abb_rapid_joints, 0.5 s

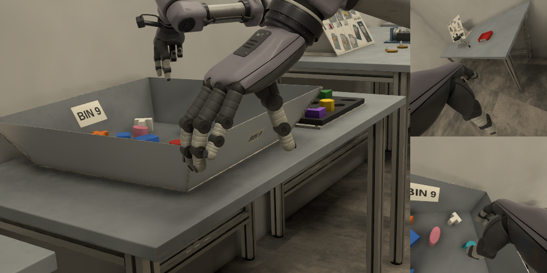R joints -12 34 105 -4 -99 100, 332 -547 901, -1 -1 -100, -9 -100 2, 60, tips 15 9 124, 24 84 126, 5 84 125, -11 40 66, -27 38 59. L joints 1 27 112 23 -74 10, 487 385 956, 0 0 -100, -100 0 0, 96, tips 15 12 123, 26 -105 124, 5 -106 125, -16 -106 122, -40 -102 103. Torso joints 541. Base. Camera 724 998 1149, -29 -92 -26, -95 32 -6
T_ROB_R: MoveAbsJ [-11.5,34.1,104.6,-3.8,-98.9,100.1], vmax, fine, tool0;
T_ROB_R: g_MoveTo 59.9;
T_ROB_R: Set_thumb [14.8,9.4,124.5];
T_ROB_R: Set_index [23.9,84.1,125.7];
T_ROB_R: Set_middle [5.0,84.4,125.1];
T_ROB_R: Set_ring [-11.3,40.0,66.0];
T_ROB_R: Set_little [-27.0,37.6,59.4];
T_ROB_L: MoveAbsJ [1.4,27.1,112.2,22.7,-74.4,10.3], vmax, fine, tool0;
T_ROB_L: g_MoveTo 96.0;
T_ROB_L: Set_thumb [15.0,12.0,123.1];
T_ROB_L: Set_index [25.9,-105.4,124.4];
T_ROB_L: Set_middle [5.0,-106.2,125.3];
T_ROB_L: Set_ring [-16.1,-106.3,121.7];
T_ROB_L: Set_little [-39.7,-102.0,103.2];
Set_torso [541.4];
Set_base [0.0,0.0,0.0];

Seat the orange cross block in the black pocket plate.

T_ROB_R: MoveAbsJ [-12.0,34.4,104.9,-3.4,-98.8,100.4], vmax, fine, tool0;
T_ROB_R: g_MoveTo 60.2;
T_ROB_R: Set_thumb [15.5,9.4,124.5];
T_ROB_R: Set_index [23.6,84.3,125.7];
T_ROB_R: Set_middle [5.0,84.6,125.2];
T_ROB_R: Set_ring [-11.4,40.0,66.1];
T_ROB_R: Set_little [-27.4,38.0,59.7];
T_ROB_L: MoveAbsJ [1.1,27.1,112.4,22.6,-74.5,10.4], vmax, fine, tool0;
Set_base [95.8,-4.4,5.4];
